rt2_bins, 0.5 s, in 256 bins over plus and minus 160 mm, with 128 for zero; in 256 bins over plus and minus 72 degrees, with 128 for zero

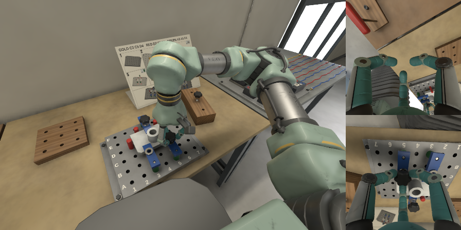R 368 -128 108, 0 0 -100, 32 95 -1, 32, tips 0 -24 146, 19 11 146, -22 11 146. L 342 427 214, 0 0 -100, 98 19 0, 30, tips 0 23 133, 20 -12 132, -20 -12 132. Base. Head -22 43. Camera 101 -30 469, 68 -27 -68, -37 -93 0

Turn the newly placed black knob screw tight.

0 129 128 128 128 128 212 168 128 119 129 137 132 128 122 132 128 128 128 128 128 128 128 201 128 128 128 128 128 128 128 128 128 128 128 128 128 128
